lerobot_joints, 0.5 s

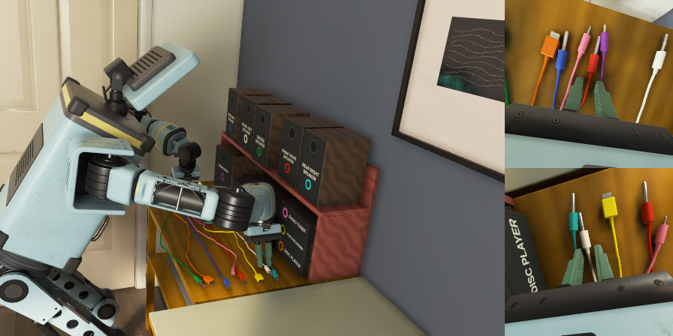R joints 113 36 -100 90 -108 94 -31, 546 -269 775, 0 -37 -93, -100 3 -1, 19. L joints 113 58 -103 114 67 -93 150, 453 361 775, 0 37 -93, 100 0 0, 20. Torso joints 361. Base. Camera -69 -1401 1537, 41 85 -33, 91 -40 9
{"right_j1.pos": 112.8, "right_j2.pos": 35.6, "right_j3.pos": -100.3, "right_j4.pos": 90.3, "right_j5.pos": -108.2, "right_j6.pos": 93.6, "right_j7.pos": -31.2, "right_grip.pos": 18, "left_j1.pos": 112.6, "left_j2.pos": 57.7, "left_j3.pos": -102.6, "left_j4.pos": 113.6, "left_j5.pos": 66.9, "left_j6.pos": -92.8, "left_j7.pos": 149.6, "left_grip.pos": 18, "t1.pos": 361.2, "forward.pos": 0.0, "left.pos": 0.0, "turn_left.pos": 0.0}

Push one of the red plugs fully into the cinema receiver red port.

{"right_j1.pos": 112.9, "right_j2.pos": 37.7, "right_j3.pos": -101.1, "right_j4.pos": 90.7, "right_j5.pos": -108.8, "right_j6.pos": 92.7, "right_j7.pos": -32.7, "right_grip.pos": 0, "left_j1.pos": 112.2, "left_j2.pos": 61.3, "left_j3.pos": -102.5, "left_j4.pos": 112.7, "left_j5.pos": 65.9, "left_j6.pos": -91.4, "left_j7.pos": 145.5, "left_grip.pos": 18, "t1.pos": 361.9, "forward.pos": 0.1, "left.pos": 0.0, "turn_left.pos": 0.0}
